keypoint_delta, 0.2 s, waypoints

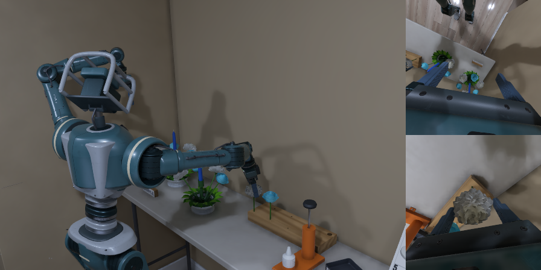R 188 880 1715, 20 98 1, -9 1 100, 86. L -388 462 1836, 0 100 0, -78 0 63, 110. Base. Camera 1037, -2 33 94, 100 5 0

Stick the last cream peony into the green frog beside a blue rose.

R500500500499500505500500496 L500500500 B500500500
